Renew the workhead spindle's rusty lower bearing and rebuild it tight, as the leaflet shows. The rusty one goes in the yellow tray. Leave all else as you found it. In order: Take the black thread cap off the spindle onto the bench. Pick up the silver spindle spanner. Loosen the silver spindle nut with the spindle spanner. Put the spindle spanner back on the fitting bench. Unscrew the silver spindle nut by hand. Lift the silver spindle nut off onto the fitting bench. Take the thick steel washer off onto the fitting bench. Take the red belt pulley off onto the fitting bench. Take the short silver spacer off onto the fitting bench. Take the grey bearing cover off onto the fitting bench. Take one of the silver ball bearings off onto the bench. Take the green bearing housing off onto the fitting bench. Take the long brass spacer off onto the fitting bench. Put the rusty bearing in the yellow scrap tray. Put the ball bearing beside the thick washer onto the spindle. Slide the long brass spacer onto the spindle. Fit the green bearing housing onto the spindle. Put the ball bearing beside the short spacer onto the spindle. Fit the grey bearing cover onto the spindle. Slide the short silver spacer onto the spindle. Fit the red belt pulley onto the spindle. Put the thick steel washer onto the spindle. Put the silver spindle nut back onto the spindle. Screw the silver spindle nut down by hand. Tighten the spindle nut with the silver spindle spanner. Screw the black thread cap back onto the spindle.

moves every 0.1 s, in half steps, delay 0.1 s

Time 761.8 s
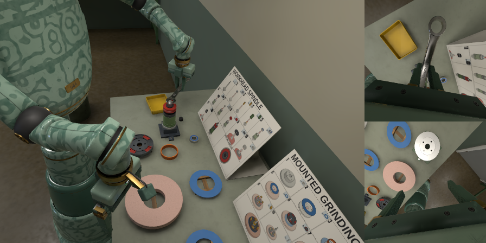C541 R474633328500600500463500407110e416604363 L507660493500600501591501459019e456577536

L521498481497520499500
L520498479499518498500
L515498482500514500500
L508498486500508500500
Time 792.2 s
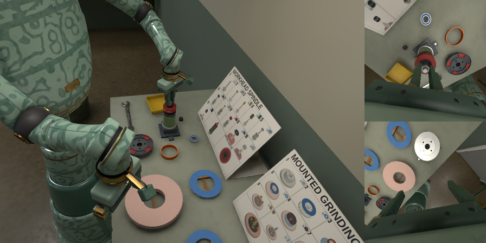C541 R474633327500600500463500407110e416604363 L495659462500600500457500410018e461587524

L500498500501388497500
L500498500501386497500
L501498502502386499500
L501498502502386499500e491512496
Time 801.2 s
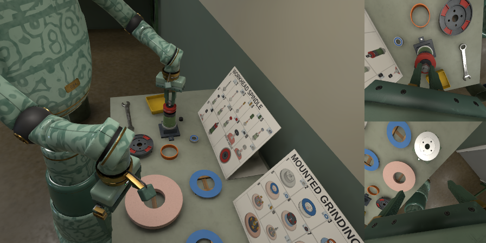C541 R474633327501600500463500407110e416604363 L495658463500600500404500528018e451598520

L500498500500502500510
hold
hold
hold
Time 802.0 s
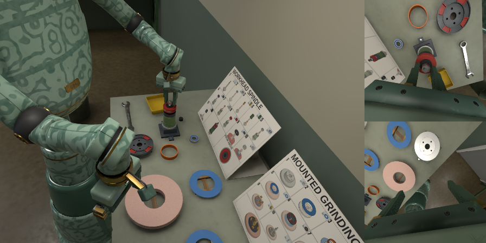C541 R474633327500600500463500407110e416604363 L495658462500600500415500552028e452597521

L501498502501614502500
L500498500501614502500
L498500501499612503500e507492505
L500498500499612503500
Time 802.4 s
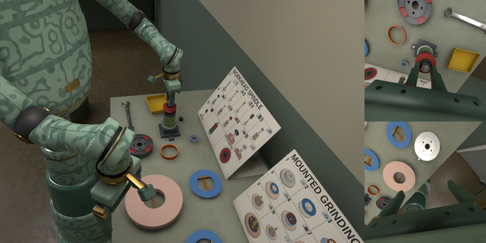C541 R474633327500600500463500407110e416604363 L495658462500600500485500599028e454594522

L500498500500614500500
L498500501500614500500
L498500501499614503500
L500498500499612503500
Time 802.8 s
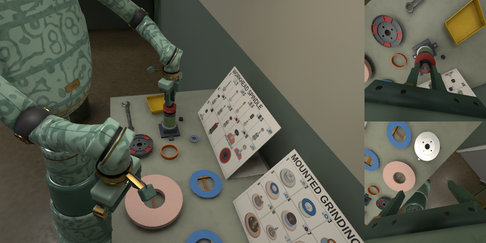C541 R474633327501600500463500407110e416604363 L495658462500600500566500575028e456592523

L500500500500612500500e504496502
L500500500500614500500
L497500499501614502500
L498498501499612503500
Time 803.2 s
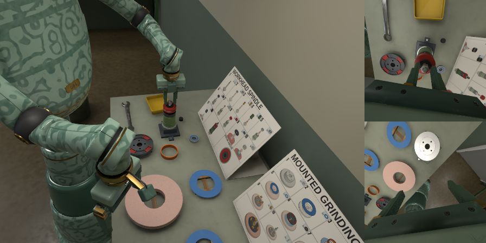C541 R474633327500600500463500407110e416604363 L495658462500600500599500487028e458590524

L498498501498612501500
L500498500498614501500
L500500500500614500500
L500500500500612500500e502496499
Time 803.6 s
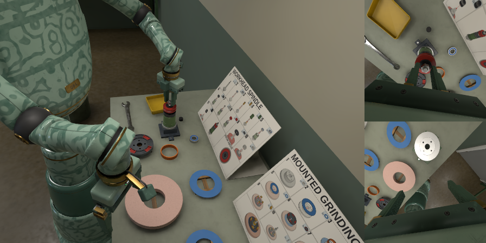C541 R474633327500600500463500407110e416604363 L495658462500600500563500422028e460588524

L498500501500614500500
L498500501498614501500
L500498500499612503500
L500498500501612502500
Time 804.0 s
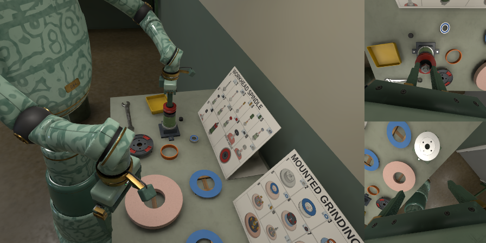C541 R474633327500600500463500407110e416604363 L495658462500600500480500402028e461587524

L500498500500606500500
L497500499498566501500
L500500500498522501472
hold
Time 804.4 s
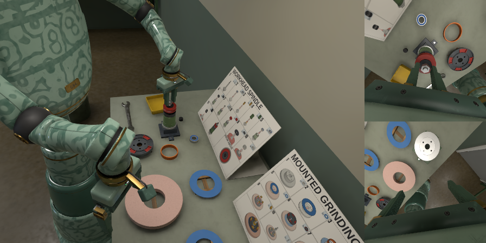C541 R474633327500600500463500407110e416604363 L495658462500600500427500432028e462586525

L500498500
hold
L500498500500490500500
L500498500501452497500e493508500
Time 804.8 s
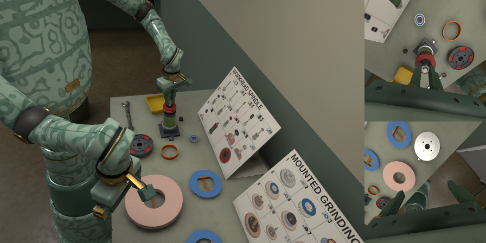C541 R474633327500600500463500407110e416604363 L495658462499600500428500431018e462586525

L500498500501410497500
L500498500500392500500
L500498500502388499500
L500498500501388497500
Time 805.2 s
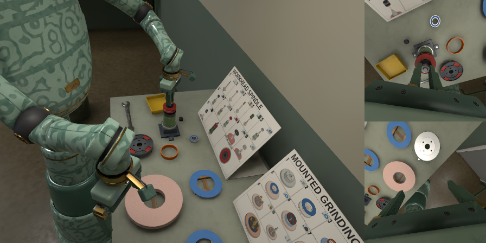C541 R474633327500600500463500407110e416604363 L495658462499600500487499401018e460587524

L500498500501390497500
L501498502502388499500
L501498502502388499500e492512498
L501498502502388499500
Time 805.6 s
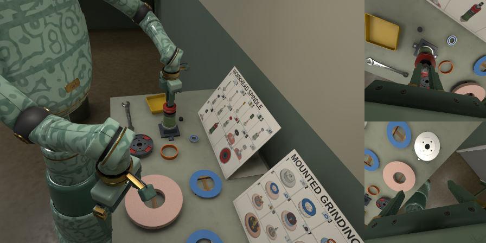C541 R474633327500600500463500407110e416604363 L495658462500600499567500426018e459589524

L501498502502388499500
L501498502502390499500
L501498502502390499500
L501498502502388499500
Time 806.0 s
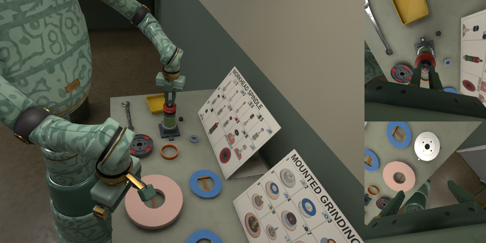C541 R474633327501600500463500407110e416604363 L495658462500600499600500502018e457590524

L501498502502388499500e490512494
L501498502502388499500
L500498500502388499500
L500498500502388499500
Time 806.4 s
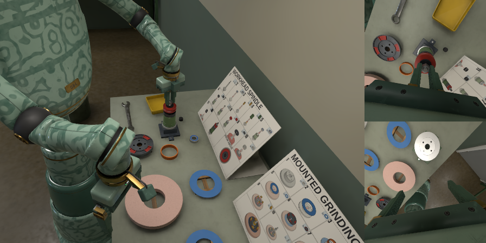C541 R474633327501600500463500407110e416604363 L495658462500600499564501577018e456593523

L500498500502388499500
L500498500502388499500
L500498500502388499500e489514493
L500498500502388499500
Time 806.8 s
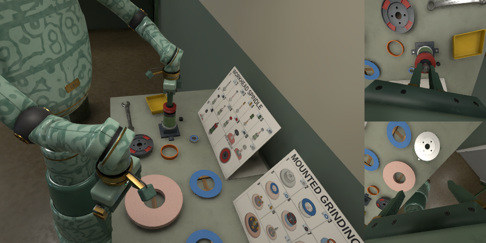C541 R474633327500600500463500407110e416604363 L495658462500600500483500599018e454595522

L500496500501396497500
L500494500501436497500
L500494500
L500496500
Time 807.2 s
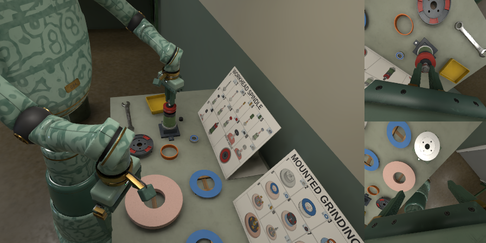C541 R474633327500600500463500407110e416604363 L495657462500600500430500571018e453596521

hold
hold
L498472501
L497448502500506500500
